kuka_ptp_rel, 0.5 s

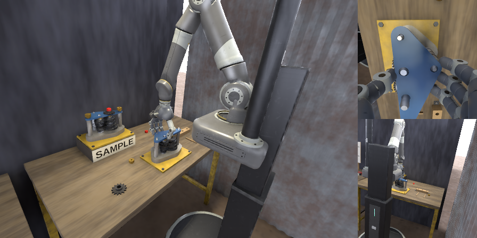R joints -10 25 -2 138 -5 20 6, 414 51 153, 1 -1 -100, 100 -5 1, 72, tips 0 -50 175, 30 47 178, 0 46 178, -30 36 178. Torso joints 872. Base. Camera -159 665 589, 56 -74 -37, -77 -63 9

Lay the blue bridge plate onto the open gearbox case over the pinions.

PTP_REL {A1 0.00, A2 0.54, A3 0.03, A4 -0.12, A5 0.13, A6 -0.46, A7 0.14}
GRIP(57.2)
SET_thumb({thumb_x 0.0, thumb_y -9.7, thumb_z 3.4})
SET_index({index_x 0.0, index_y 10.6, index_z 2.4})
SET_middle({middle_x 0.0, middle_y 3.7, middle_z 1.5})
SET_ring({ring_x 0.0, ring_y 11.1, ring_z 4.3})
